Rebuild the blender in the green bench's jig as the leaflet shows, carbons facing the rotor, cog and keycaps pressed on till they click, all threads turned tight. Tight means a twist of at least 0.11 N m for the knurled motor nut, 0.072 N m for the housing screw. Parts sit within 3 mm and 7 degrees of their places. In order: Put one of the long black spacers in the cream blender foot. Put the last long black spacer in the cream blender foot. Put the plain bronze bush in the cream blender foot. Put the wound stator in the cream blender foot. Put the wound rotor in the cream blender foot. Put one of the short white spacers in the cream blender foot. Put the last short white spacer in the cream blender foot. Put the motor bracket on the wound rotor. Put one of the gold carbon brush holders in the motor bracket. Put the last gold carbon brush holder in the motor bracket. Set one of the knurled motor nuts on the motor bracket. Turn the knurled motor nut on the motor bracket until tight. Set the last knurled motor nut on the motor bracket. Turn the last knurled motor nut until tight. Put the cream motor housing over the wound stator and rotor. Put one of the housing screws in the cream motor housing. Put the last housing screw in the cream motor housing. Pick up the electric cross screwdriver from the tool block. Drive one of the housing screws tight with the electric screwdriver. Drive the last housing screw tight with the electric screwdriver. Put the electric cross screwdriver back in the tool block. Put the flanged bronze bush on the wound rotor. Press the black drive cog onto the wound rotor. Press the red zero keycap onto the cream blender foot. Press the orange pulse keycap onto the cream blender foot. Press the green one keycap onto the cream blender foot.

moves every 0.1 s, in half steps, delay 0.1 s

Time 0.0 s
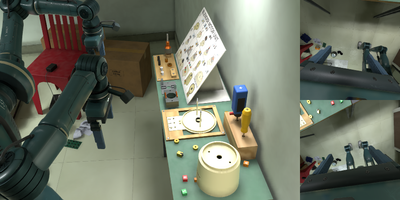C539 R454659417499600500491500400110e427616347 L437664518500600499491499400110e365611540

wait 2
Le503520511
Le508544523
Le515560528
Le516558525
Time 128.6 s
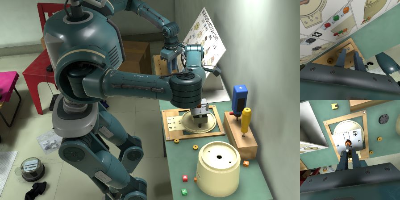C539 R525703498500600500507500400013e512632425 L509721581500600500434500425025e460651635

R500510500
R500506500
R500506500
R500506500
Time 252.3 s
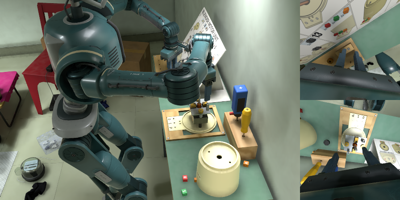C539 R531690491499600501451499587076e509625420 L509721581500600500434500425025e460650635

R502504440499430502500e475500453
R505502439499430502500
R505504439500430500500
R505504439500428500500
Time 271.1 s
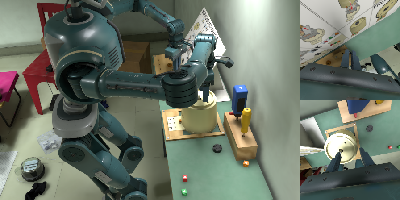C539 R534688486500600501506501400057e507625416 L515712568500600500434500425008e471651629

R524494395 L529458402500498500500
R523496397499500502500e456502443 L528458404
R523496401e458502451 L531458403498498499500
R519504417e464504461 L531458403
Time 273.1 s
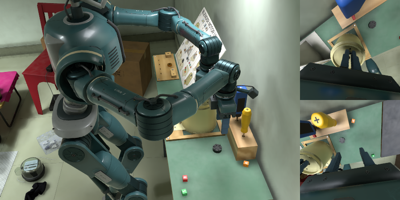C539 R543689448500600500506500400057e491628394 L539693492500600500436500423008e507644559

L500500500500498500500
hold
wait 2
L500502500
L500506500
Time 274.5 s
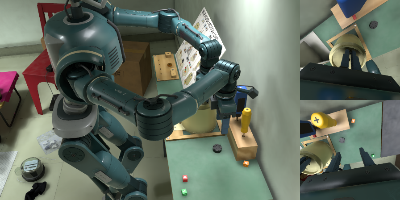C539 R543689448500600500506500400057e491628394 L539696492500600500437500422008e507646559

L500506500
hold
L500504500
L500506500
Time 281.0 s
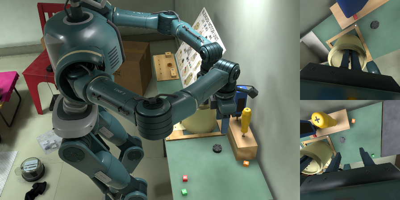C539 R543689448500600500506500400057e491628394 L540698492499600501438500422008e506647558

hold
L494506494
L492504494
L491504495
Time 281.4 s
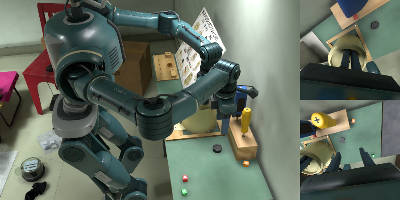C539 R543689448500600500506500400057e491628394 L540698492500600501438501422008e506647559

L492506498
L495506502
L496506503
L497506505
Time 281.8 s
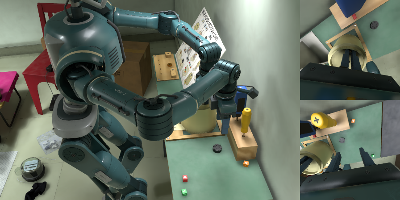C539 R543689448500600500506500400057e491628394 L539698492501600500438500422008e506647559

L500506504
hold
L502506505
hold
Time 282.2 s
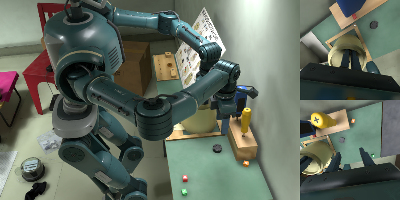C539 R543689448500600500506500400057e491628394 L539698492500600500437499422008e506648559

hold
L503506506
L503508506502504501500
L505506507
L505506507503498499500
L503506506503492499500
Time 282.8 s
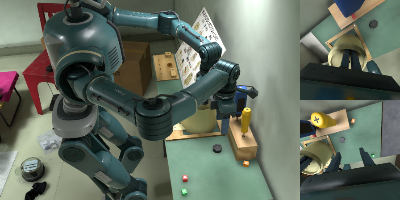C539 R543689448500600500506500400057e491628394 L539698492499600499436499423008e506648559

L503508506
L505506507502500501500
L503506506502506501500
hold
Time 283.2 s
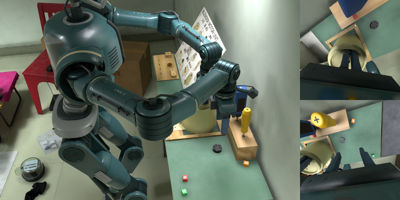C539 R543689448500600500506500400057e491628394 L539698492499600500437499422008e506648559

L502506505501500498500
L502508505501494498500
L503506504503492499500
L504506505502496501500
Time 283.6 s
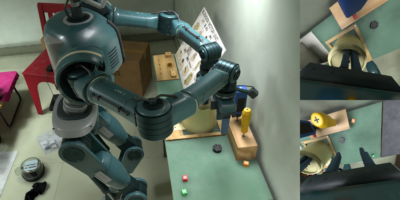C539 R543689448500600500506500400057e491628394 L539698492500600499438499422008e506648560

L502506505502504501500
L503506504501508498500
L504506502503504499500
L505506503502496501500
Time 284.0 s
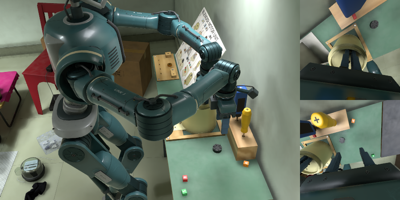C539 R543689448500600500506500400057e491628394 L539698492500600500436500423008e506648559

L504506502500492500500
L502506501
L503506499501502498500
L503506499501506498500
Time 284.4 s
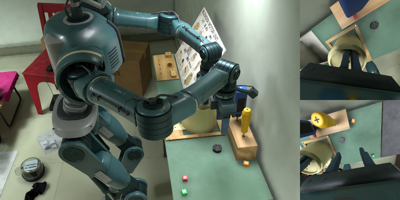C539 R543689448500600500506500400057e491628394 L539698492499600500438499421008e506648559

hold
L501506498500498500500
L499506497500494500500
L498506499
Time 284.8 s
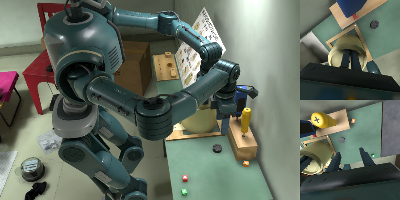C539 R543689448500600500506500400057e491628394 L539698492499600500438500422008e506648559

L500506500500502500500
L498506499500506500500
L498506499500506500500
L500506500500500500500
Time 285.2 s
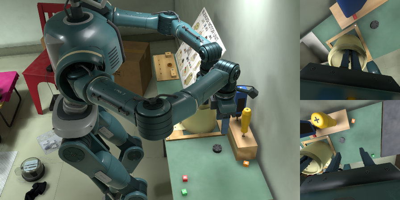C539 R543689448500600500506500400057e491628394 L539698492500600500437500423008e506648559

L499506502500494500500
L500506500500492500500
L502506501500498500500
L503506499502506501500
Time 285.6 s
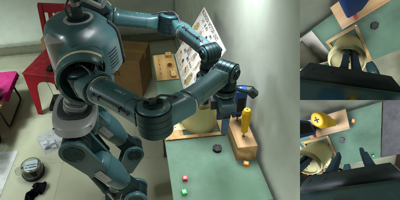C539 R543689448500600500506500400057e491628394 L539698492500600500439500421008e506648559

L503506499502508501500
L503506499500502500500
L504506497498494499500
L503504495500492500500
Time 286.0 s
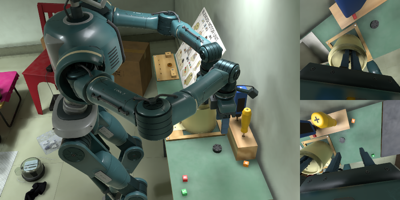C539 R543689448500600500506500400057e491628394 L539698492499600500437500422008e506648559

L503506495500498500500
L502506496498506499500
L500504496498508499500
L499504493
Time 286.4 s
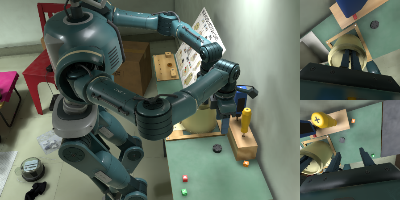C539 R543689448500600500506500400057e491628394 L539698492499600501436500423008e506648558

L498506495500496500500
L496506495498492499500
L495504497
L495506497500504500500
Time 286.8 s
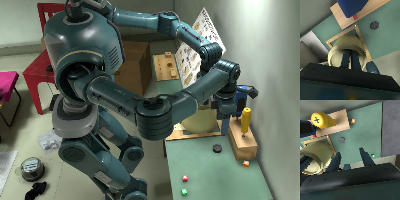C539 R543689448500600500506500400057e491628394 L539698492500600500439500421008e506648559

L492506498499508502500
L493506501
L492506502499500502500
L494506503501494503500
